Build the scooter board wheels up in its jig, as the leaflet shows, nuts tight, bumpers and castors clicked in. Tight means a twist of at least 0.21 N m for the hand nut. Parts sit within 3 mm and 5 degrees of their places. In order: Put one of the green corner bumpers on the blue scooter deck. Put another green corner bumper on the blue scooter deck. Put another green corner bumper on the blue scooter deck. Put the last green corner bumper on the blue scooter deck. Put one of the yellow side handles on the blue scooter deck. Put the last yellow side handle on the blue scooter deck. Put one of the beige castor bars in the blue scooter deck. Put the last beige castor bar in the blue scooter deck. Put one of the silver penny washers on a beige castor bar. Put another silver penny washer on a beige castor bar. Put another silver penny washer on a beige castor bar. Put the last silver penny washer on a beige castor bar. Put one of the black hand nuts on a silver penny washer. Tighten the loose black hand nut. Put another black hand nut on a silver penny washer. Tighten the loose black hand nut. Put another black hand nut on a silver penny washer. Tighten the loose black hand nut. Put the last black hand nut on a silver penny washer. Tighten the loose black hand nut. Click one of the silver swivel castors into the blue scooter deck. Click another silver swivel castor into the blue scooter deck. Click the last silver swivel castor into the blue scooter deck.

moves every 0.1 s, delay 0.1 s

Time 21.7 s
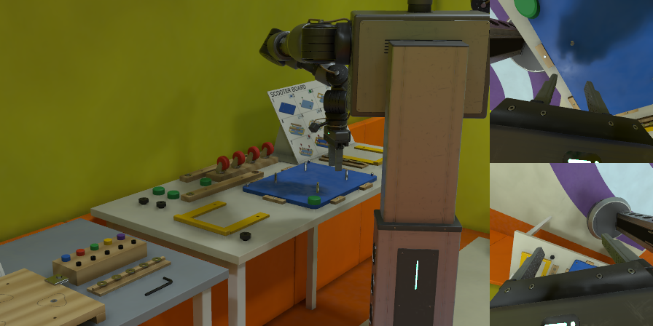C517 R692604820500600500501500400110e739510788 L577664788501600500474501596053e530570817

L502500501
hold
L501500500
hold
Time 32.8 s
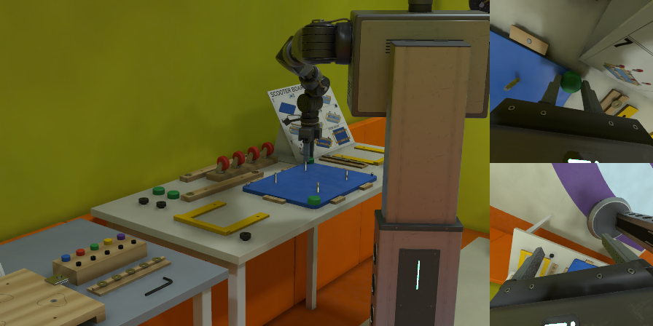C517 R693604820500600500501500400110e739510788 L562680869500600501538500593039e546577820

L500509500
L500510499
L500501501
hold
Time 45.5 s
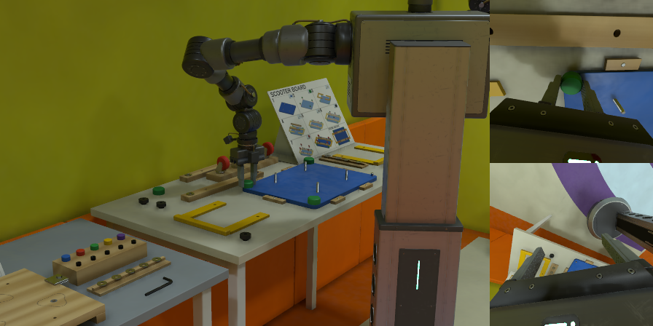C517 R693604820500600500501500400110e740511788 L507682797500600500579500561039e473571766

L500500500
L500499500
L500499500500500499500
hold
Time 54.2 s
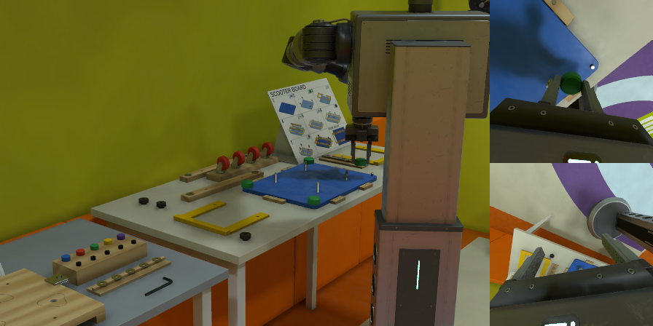C517 R693604820500600500501500400110e739510788 L607672824500600500599500487039e554578820

L505511502
L502507500
hold
hold
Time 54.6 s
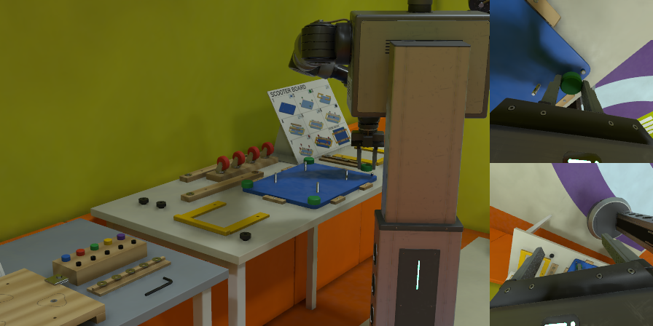C517 R692604820500600500501500400110e739511788 L610676825501600500599499487039e555580820

L500500500
hold
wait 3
L501500501
L503500502
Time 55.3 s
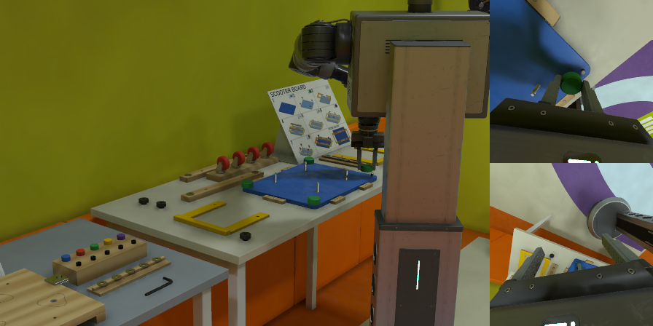C517 R693604820500600500501500400110e740511788 L610676825501600500599499487039e556580820

L505501503
L505501503
L505501503
L505501503
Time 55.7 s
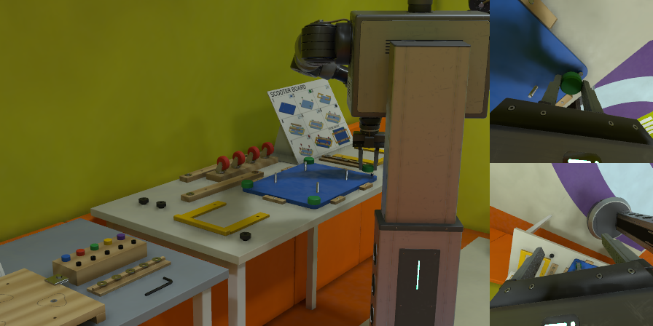C517 R693604820500600500501500400110e740511788 L611677826500600500599499487039e558580820

L506501503
L505501503
L505501503
L505501503
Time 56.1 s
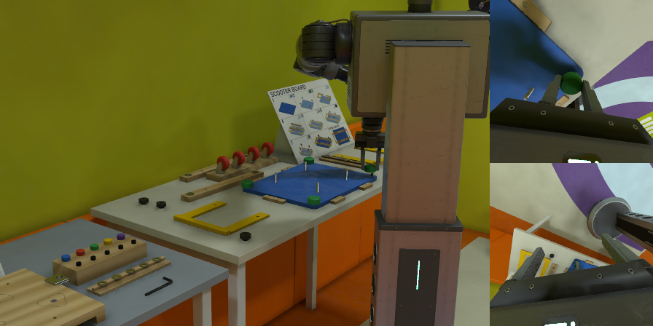C517 R693604820500600500501500400110e740511788 L613677828501600500599499487039e560581820

L505502503
L504503503
L502504501
L501505500
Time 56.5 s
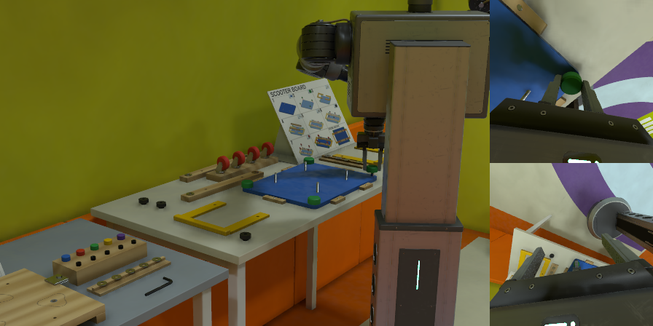C517 R693604820500600500501500400110e740511788 L615678829501600499599499487039e562581820

L500506500
L499507500
L499507500
L499509500
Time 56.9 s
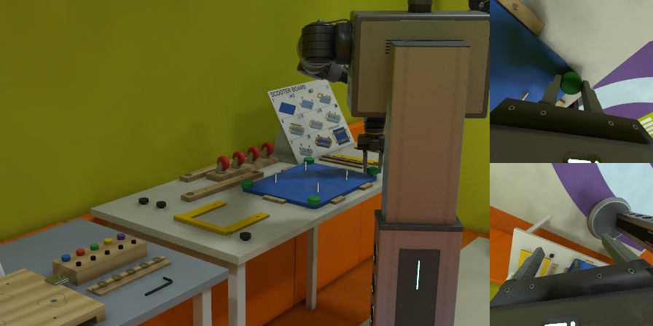C517 R693604820500600500501500400110e739511788 L615680829501600500599499487039e563583819

L500507500
L500505500
L500506500
L500507500
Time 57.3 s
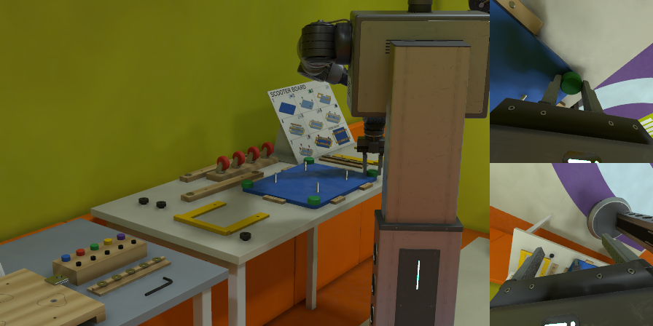C517 R693604820500600500501500400110e740510788 L615682829500600500599500487039e563584819

L500508500500500500500
L500509500
L500500501
hold
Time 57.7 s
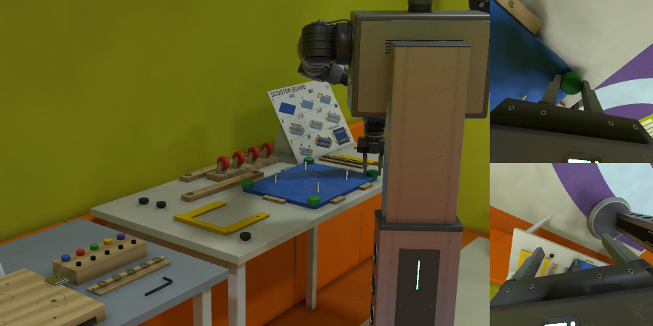C517 R693604820500600500501500400110e740511788 L615682829500600500599500487039e563584819

hold
hold
hold
hold
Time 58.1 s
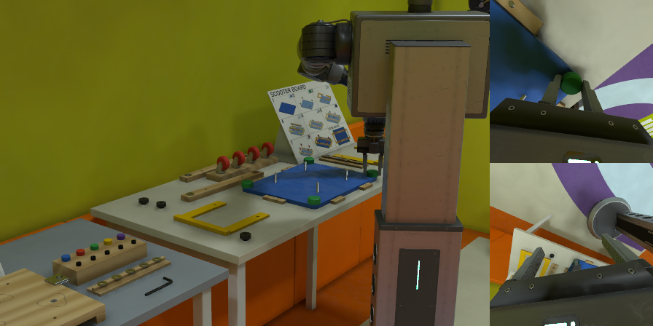C517 R693604820500600500501500400110e740511788 L615682829500600500599500487039e563584819

L500499500
hold
L500498500
hold
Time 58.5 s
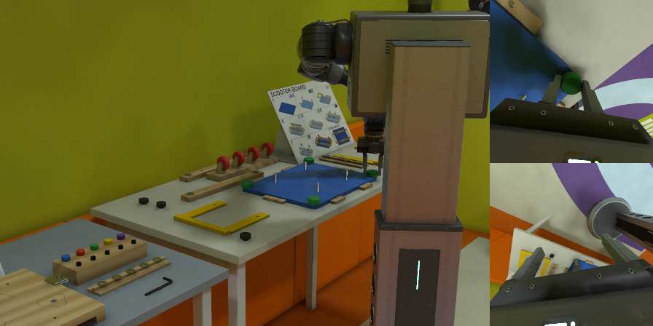C517 R693604820500600500501500400110e740511788 L615682829500600500599500487039e563584819

hold
L500500500
hold
hold
hold
L500500499500500500518
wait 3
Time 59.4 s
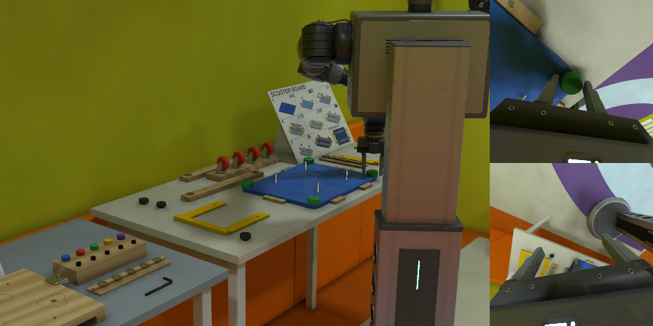C517 R693604820500600500501500400110e740511788 L615682829500600500599500487057e563584819

hold
hold
L500496501
L500487501
L495478498500501500500
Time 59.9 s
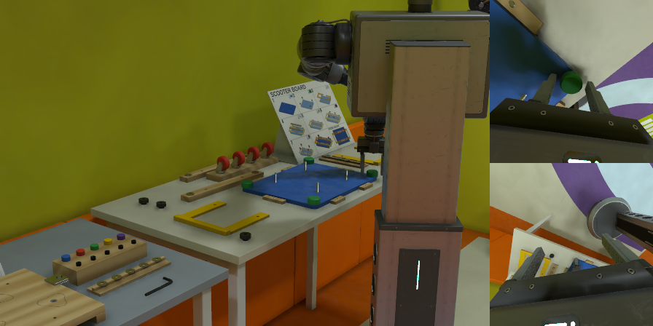C517 R693604820500600500501500400110e740511788 L615680829500600500599500487057e562583819

L483473491500502500500
L468474484500504500500
L452481476500506500500
L442489471499508500500
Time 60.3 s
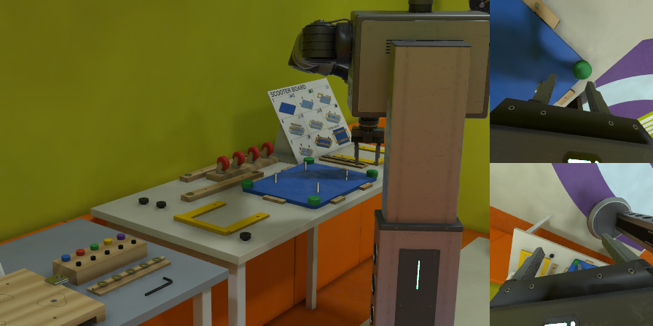C517 R693604820500600500501500400110e740511788 L605670823500600501598500482057e549577820

L438494468499509501500
L438497468499510501500
L439498468500511500500e441495483
L439499467500512500500e439494479
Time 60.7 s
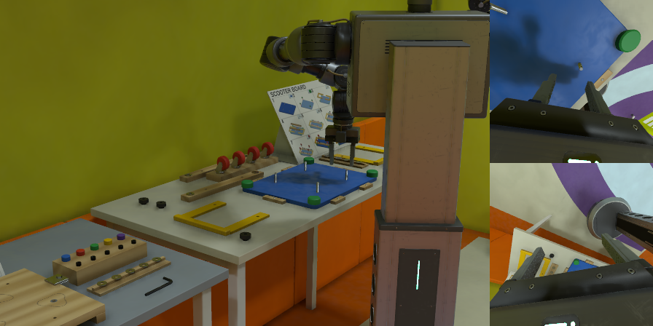C517 R693604820500600500501500400110e740511788 L580669810500600500595500469057e525575815

L439499468499512500500
L438500467499512501500
L438501467499511501500
L439501467500510500500
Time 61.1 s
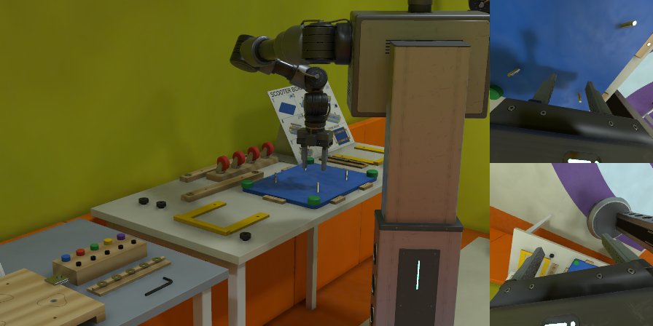C517 R693604820500600500501500400110e740511788 L559668798500600500589500455057e508574806

L439501467500509500500
L439501467500508500500
L439501467500506500500
L440502467500505500500
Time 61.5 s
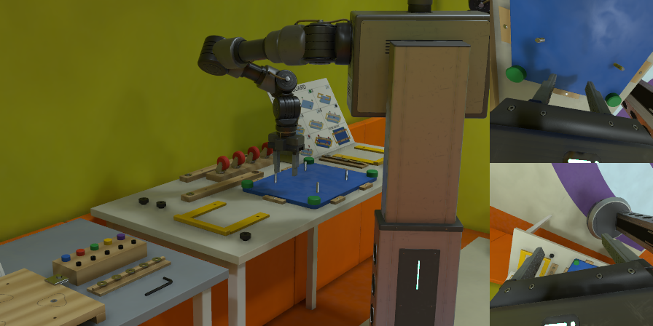C517 R692604820500600500501500400110e740511788 L533669783500600500583500444057e478572776

L439502467500504501500
L439502468500504501500
L440502468500503500500
L440502468500503500500
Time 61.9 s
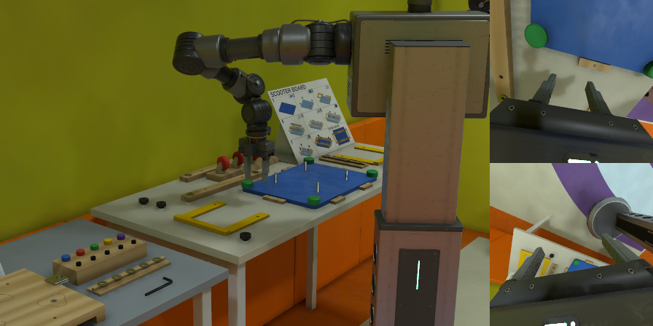C517 R692604820500600500501500400110e740511788 L509670770500600500580500440057e466565744

L442503468
Re500500500 L446503471500502500500e497485443
L453503475e500489453
L463503481
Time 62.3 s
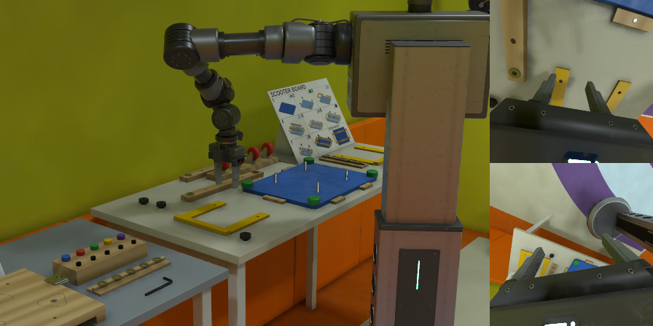C517 R692604820500600500501500400110e740511788 L487671758500600500579500438057e464558720

L473504486
L482504490
L490503495
L496502498
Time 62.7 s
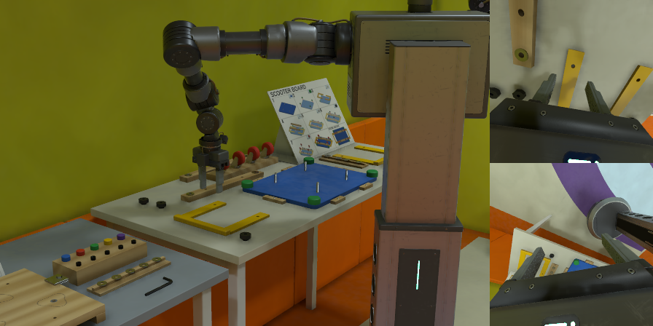C517 R692604820500600500501500400110e740511788 L479673753500600500578500438057e465556715

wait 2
L500500500
hold
L500501500
L501510499
L501522498500499500500
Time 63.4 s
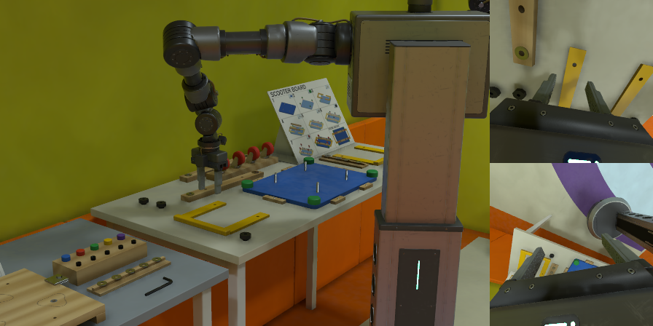C517 R692604820500600500501500400110e740511788 L479673753500600500579500438057e465556715

L501529498e497507528
L500528499e498508530
L501521499e499506523
L501512500e500505513
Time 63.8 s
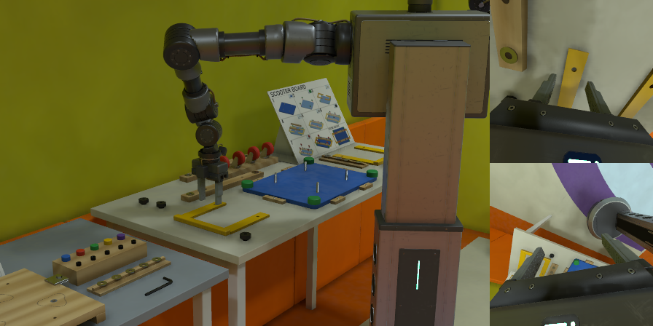C517 R692604820500600500501500400110e740511788 L479684752500600500579500439057e464560727

L501505500e500502506
hold
hold
hold
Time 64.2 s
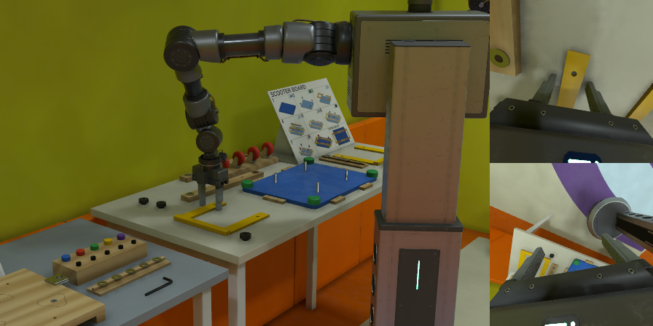C517 R693604820500600500501500400110e740511788 L479686752500600500579500439057e464561729

L500500500500500500469
hold
hold
hold
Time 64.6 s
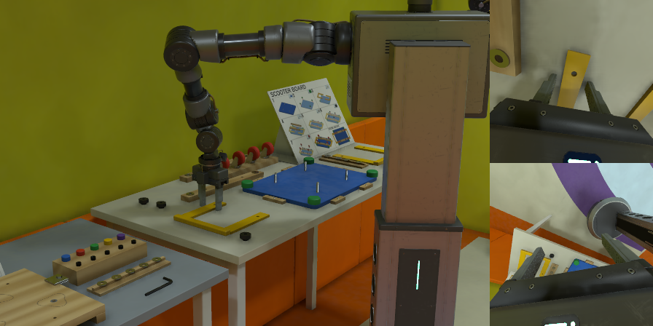C517 R692604820500600500501500400110e740511788 L479686752500600500579500439041e464561728

hold
hold
L500499500
L500492500
L501482500
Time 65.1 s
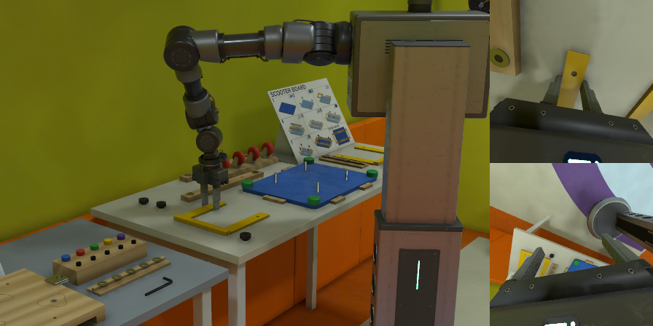C517 R692604820500600500501500400110e740511788 L479686752500600500579500439036e464560728

L506470505
L515461512
L528462524
L541468534
